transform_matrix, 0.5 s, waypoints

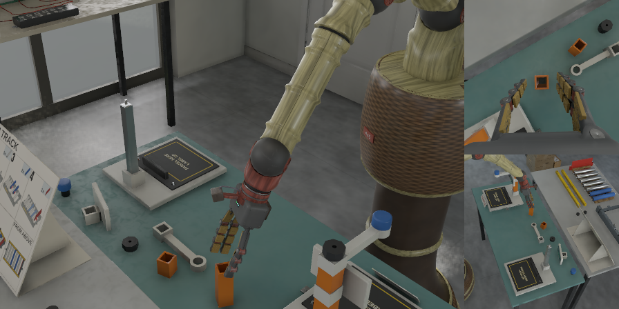R 748 368 140, 34 0 -94, -2 -100 0, 70. Base. Camera 1010 1295 1050, -24 -80 -55, -96 28 1
matrix: 0.940 -0.017 0.340 0.748 -0.017 -1.000 -0.004 0.368 0.340 -0.002 -0.940 0.140; gripper: 0.070
base: 0.000 0.000 0.000

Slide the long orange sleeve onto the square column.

matrix: 0.939 -0.026 0.342 0.748 -0.022 -1.000 -0.015 0.368 0.342 0.007 -0.940 0.108; gripper: 0.050
